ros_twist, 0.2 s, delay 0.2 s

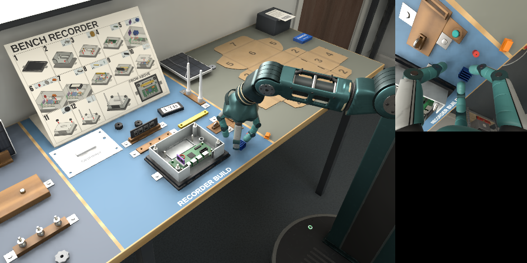R 242 -375 824, 0 0 -100, -7 100 0, 45, tips 0 -40 153, 24 14 152, -22 13 152. Base. Camera 846 68 1486, -54 -54 -65, -71 70 1

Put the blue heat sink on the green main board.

twist: {linear: {x: 0.000, y: 0.000, z: -0.002}, angular: {x: 0.00, y: 0.00, z: 0.00}}
gripper: {position: 0.045}
thumb: {thumb_x: 0.000, thumb_y: 0.000, thumb_z: 0.000}
index: {index_x: 0.000, index_y: 0.000, index_z: 0.000}
middle: {middle_x: 0.000, middle_y: 0.000, middle_z: 0.000}
cmd_vel: {linear: {x: 0.000, y: 0.000}, angular: {z: 0.00}}
